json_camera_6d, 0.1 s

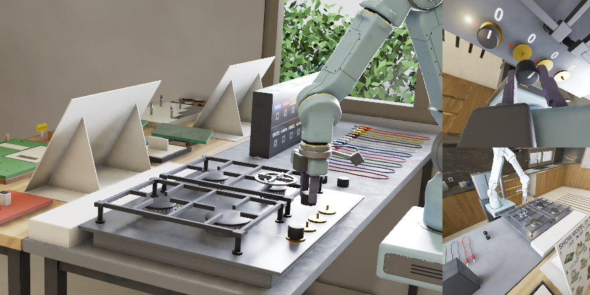R 193 104 1571, -4 97 24, -32 -24 92, 32. Base. Camera 585, 5 -97 -23
{"arm": {"position": [0.193, 0.104, 1.571], "rotation": [-0.947, 0.036, -0.318, -0.317, -0.240, 0.918], "gripper": 0.032}, "base": [0.000, 0.000, 0.000]}

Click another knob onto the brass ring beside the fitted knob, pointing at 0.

{"arm": {"position": [0.192, 0.111, 1.570], "rotation": [-0.947, 0.033, -0.319, -0.317, -0.238, 0.918], "gripper": 0.000}, "base": [0.000, 0.000, 0.000]}
